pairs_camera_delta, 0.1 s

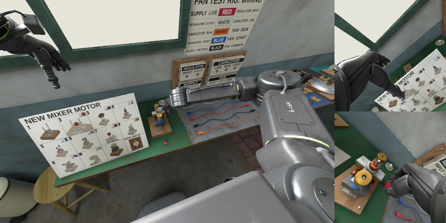R 10 -1 619, 0 66 75, -28 -72 63, 4, tips 13 28 104, 13 51 105, 5 38 53, -8 36 47, -19 35 43. L -305 -104 322, 0 66 75, 31 71 -63, 81, tips 13 10 103, 18 -89 104, 3 -90 105, -11 -90 102, -24 -88 86. Base. Camera 1391, 0 -66 -75

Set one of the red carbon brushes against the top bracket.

R: position x=-2 y=+0 z=+0 grip=-4 thumb thumb_x=+2 thumb_y=+13 thumb_z=-4 index index_x=+2 index_y=-13 index_z=-4 middle middle_x=+0 middle_y=+0 middle_z=+0 ring ring_x=+0 ring_y=+0 ring_z=+0 little little_x=+0 little_y=-1 little_z=+1 | L: position x=+0 y=+0 z=+0 | base forward=+0 left=+0 turn_left=+0.0
